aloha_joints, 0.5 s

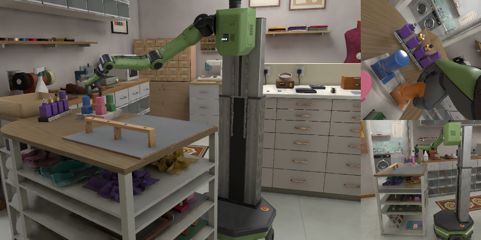R joints 30 47 56 -80 37, 450 -666 995, -34 -15 -93, 40 -92 0, 32, tips 15 22 124, 23 70 125, 6 69 125, -10 43 56. Torso joints 826. Base. Camera 1691 618 1260, -84 -49 -24, -50 86 -2
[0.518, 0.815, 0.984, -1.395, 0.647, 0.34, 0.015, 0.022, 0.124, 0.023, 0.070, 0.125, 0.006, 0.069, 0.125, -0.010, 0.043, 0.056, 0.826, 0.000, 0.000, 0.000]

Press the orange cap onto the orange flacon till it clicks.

[0.517, 0.807, 0.956, -1.372, 0.647, 0.18, 0.018, 0.048, 0.116, 0.022, 0.056, 0.122, 0.006, 0.060, 0.122, -0.010, 0.043, 0.055, 0.825, 0.000, 0.000, 0.000]
